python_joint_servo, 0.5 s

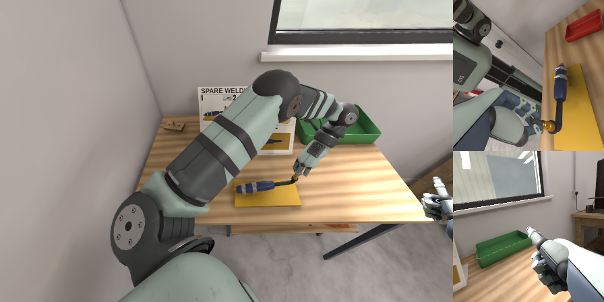R joints 112 45 52 103 -1 7 -9, 596 -64 1070, 9 86 -51, 100 -6 7, 0, tips 55 80 67, 19 34 50, 5 31 48, -10 29 45. L joints 121 3 4 64 -39 -93 -135, 496 174 1012, 1 0 -100, 100 7 1, 5, tips 12 -27 104, 20 -45 105, 6 -44 106, -8 -34 56. Torso joints 757. Base. Head 52 49. Camera 104 59 1488, 41 52 -75, 78 -62 0
right.servo_j([1.958, 0.783, 0.911, 1.797, -0.026, 0.117, -0.162])
right.gripper.move(0.000)
right.move_thumb(0.055, 0.080, 0.067)
right.move_index(0.019, 0.034, 0.050)
right.move_middle(0.005, 0.031, 0.048)
right.move_ring(-0.010, 0.029, 0.045)
left.servo_j([2.107, 0.053, 0.078, 1.120, -0.677, -1.627, -2.359])
left.gripper.move(0.005)
left.move_thumb(0.012, -0.027, 0.104)
left.move_index(0.020, -0.045, 0.105)
left.move_middle(0.006, -0.044, 0.106)
left.move_ring(-0.008, -0.034, 0.056)
torso.move(0.757)
base.move(0.000, 0.000, 0.000)
head.move(0.900, 0.849)

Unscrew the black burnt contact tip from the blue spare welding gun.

right.servo_j([1.958, 0.781, 0.911, 1.797, -0.024, 0.118, -0.162])
right.move_thumb(0.054, 0.080, 0.067)
right.move_index(0.020, 0.037, 0.047)
right.move_middle(0.004, 0.036, 0.045)
right.move_ring(-0.010, 0.031, 0.041)
left.servo_j([2.263, 0.367, 0.207, 1.450, -0.352, -1.142, -1.828])
left.gripper.move(0.000)
left.move_thumb(0.014, -0.037, 0.101)
left.move_index(0.019, -0.040, 0.104)
left.move_middle(0.005, -0.037, 0.103)
left.move_ring(-0.008, -0.034, 0.053)
